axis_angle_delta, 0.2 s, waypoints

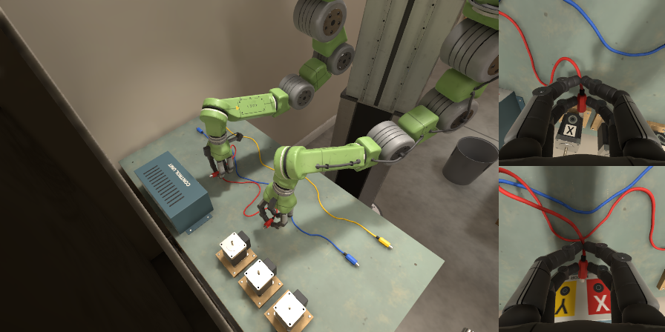R 451 -337 68, 9 -3 -100, 33 95 0, 0, tips 19 -6 147, 18 10 148, -18 14 146, -18 -11 145. L 503 -77 67, 14 -13 -98, 6 99 -12, 0, tips 19 5 146, 18 -9 147, -18 -12 146, -18 13 146. Base. Camera 844 163 814, -48 -44 -76, -60 79 -8

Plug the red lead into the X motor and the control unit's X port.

right position: 1.4 1.5 -1.1; rotation: 0.16 0.39 0.91 7.3; thumb: 0.0 3.6 -2.7; index: 0.0 -5.0 -4.2; middle: 0.0 -4.8 -3.6; ring: 0.0 4.5 -3.4
left position: 1.3 -0.8 -1.1; rotation: 0.54 0.53 -0.66 9.0; thumb: 0.0 -3.5 -2.6; index: 0.0 4.9 -4.2; middle: 0.0 4.6 -3.7; ring: 0.0 -4.8 -3.7
base: 0.0 0.0 0.0
